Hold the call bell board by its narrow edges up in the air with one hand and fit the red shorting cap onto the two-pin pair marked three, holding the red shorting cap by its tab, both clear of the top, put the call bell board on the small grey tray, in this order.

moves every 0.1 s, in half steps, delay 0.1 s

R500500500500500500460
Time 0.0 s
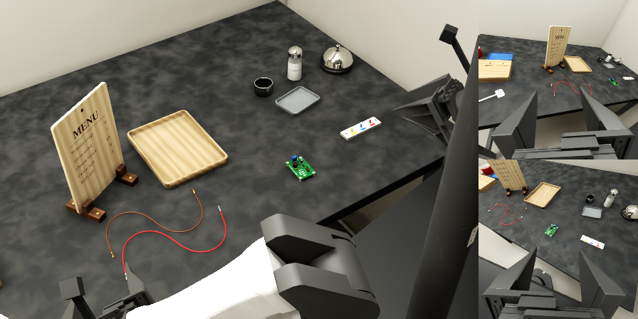C543 R564677474428562530552519583075 L443676378478530593591473530075

R499504506507494495460 L501500506497506506500
R501508514515484487460 L504498516493516515500
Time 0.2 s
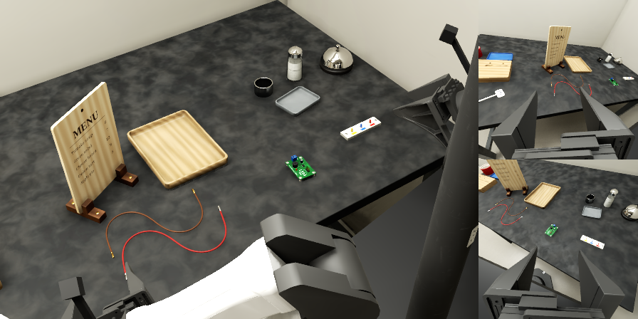C543 R564677474428563530551519584062 L443676378478530593592473530075

R502516526524474478469 L510498527487528531500
R505522537535466471500 L513498537484540543500
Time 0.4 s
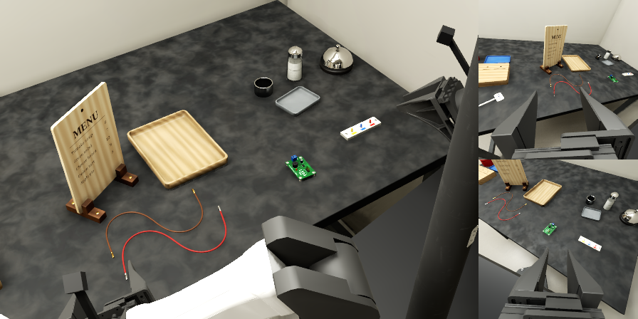C543 R564679475429564529547512588023 L444676380482531594595479525075

R504522545544458464500 L514502545483546551500
R505522551550454461500 L515504552483550557500
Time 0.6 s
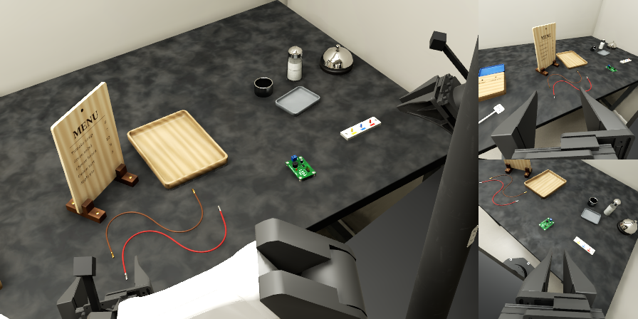C543 R564681478432568528536497593020 L446675384491533594599494511075

R503522557552452459500 L517508556484554559500
R503524557552452459500 L515512556486554559500
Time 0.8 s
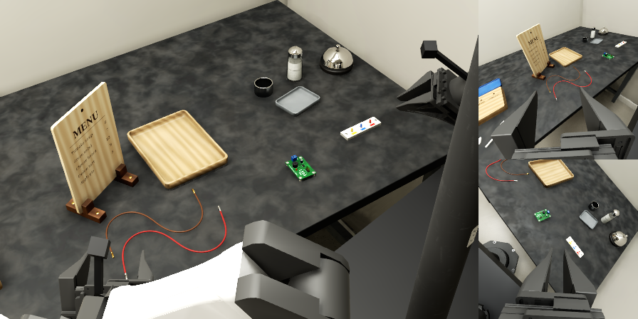C543 R565684483437572529518477596020 L448676389501537593599514494075

R503526557550452459500 L516516560490556559500
R503524557552452459500 L516516562494556560500
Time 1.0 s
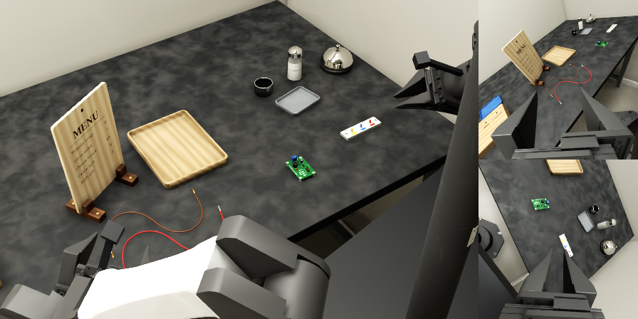C543 R565687487443576531497461592020 L450677395510541591592532475075

R501522558552452459500 L516520564497556558500
R501522558552452459500 L516522566501558558500
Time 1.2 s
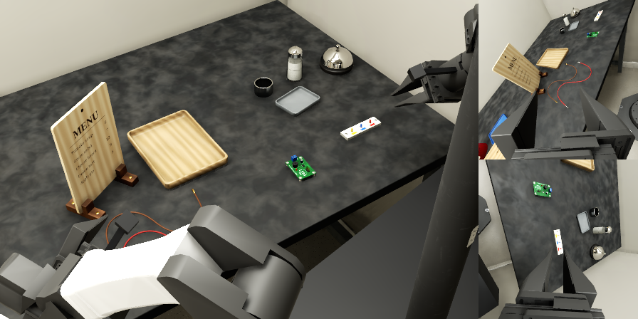C543 R565690492448578534476448582020 L452678401519545587577548459075

R501522556550454461500 L518524568505558557500
R499522556550454461500 L521526570507558555500
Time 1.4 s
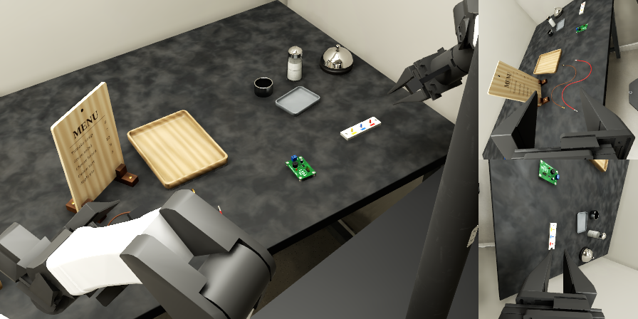C543 R565692497452579539455440566020 L453680408526548583557562446075

R497524552550454461500 L525526571511558553500
R497528548548454460500 L527528571513560553500
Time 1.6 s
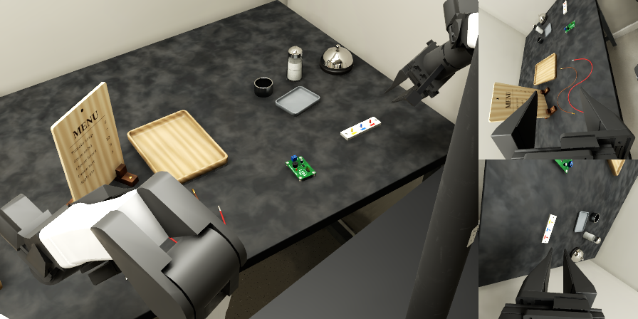C543 R565695502456578545437438547020 L456682415533551579534572440075

R498532544548452458500 L531530575515560554500
R498538540546452458500 L535528578517560552500
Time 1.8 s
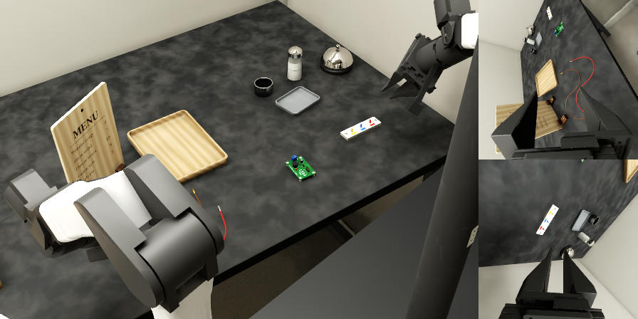C543 R565697507459576551423441525020 L458685422539553575508579439075

R496538538544452460500 L541528576521560550500
R497538536544454460500 L543530574522560546500
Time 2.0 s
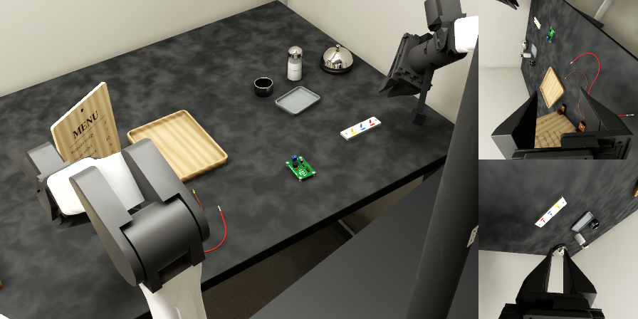C543 R565700511461573556413451502020 L462687430544555571483583446075

R497540532546452460500 L551536575522562546500
R500544524546454460500 L555538576522562544500
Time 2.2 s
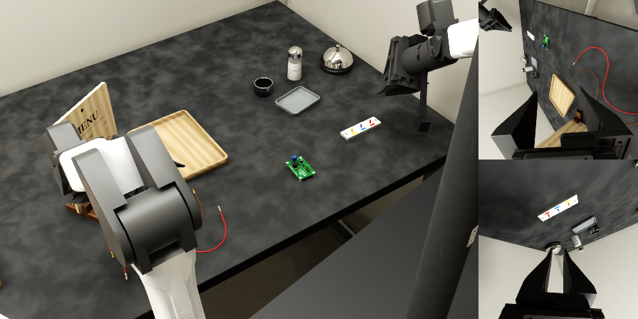C543 R565703515461569561408464481020 L466690437549557566460582459075

R501542514539460466500 L571538577524560542500
R498536504531468473500 L587540579528556541500
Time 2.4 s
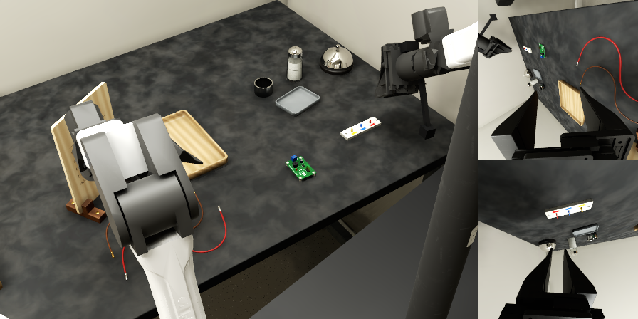C543 R565707517460564565409481462020 L472693445553559561441577477075

R498526500522476480500 L601540578529554537500
R498522498518482484500 L607540578531556537500
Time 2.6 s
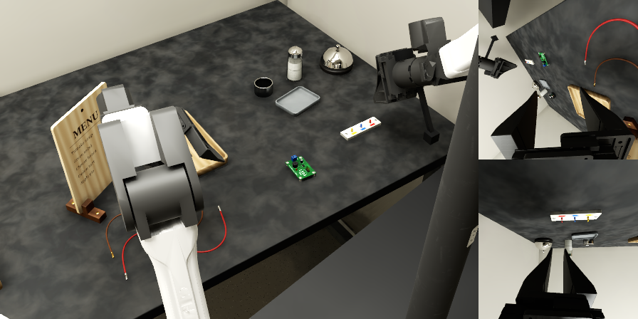C543 R564710517458561567412492452020 L481696453556560557429570496075

R500516498511490489500 L605538574533556535500
R500512496 L606538570535560535500
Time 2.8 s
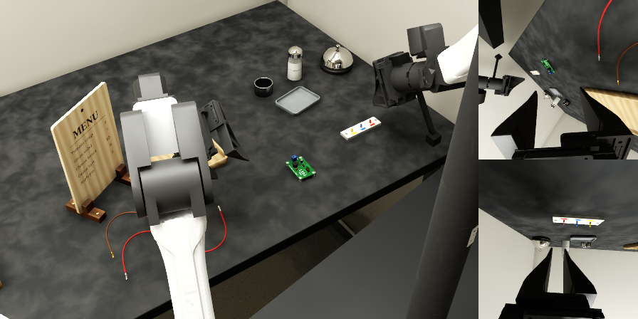C543 R564711517457559568415499447020 L492699460559561552423561516075

L600536572537562536500
L592534571539562536500
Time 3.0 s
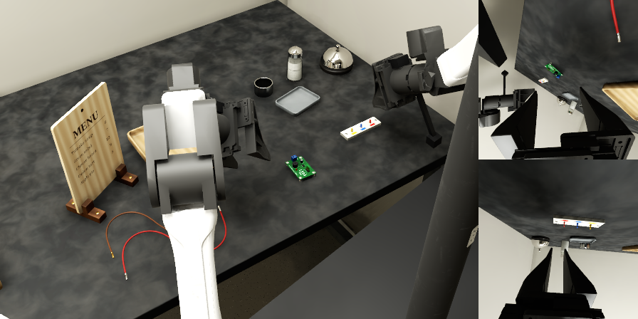C543 R564712517457559569415500447020 L502702467563562548422549539075

L580536564539560534500
L569542555537558530500
